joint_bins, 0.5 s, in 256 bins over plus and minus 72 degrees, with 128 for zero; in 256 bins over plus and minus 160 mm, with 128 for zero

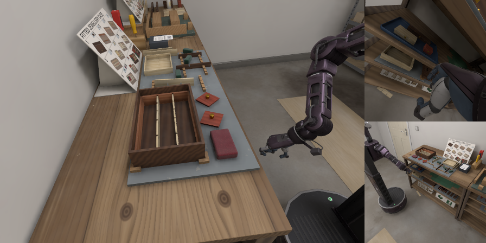R joints 20 52 -78 105 -9 -63 104, 352 -224 694, 0 0 -100, 94 -34 0, 31, tips 13 9 91, 13 69 91, 5 37 62, -8 34 56, -18 33 50. Torso joints 706. Base. Camera 718 175 1319, -5 -73 -68, -99 14 -7

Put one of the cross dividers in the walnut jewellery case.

128 128 128 128 128 128 128 99 128 128 128 128 128 128 128 128 128 128 128 128 128 128 128 94 128 128 128
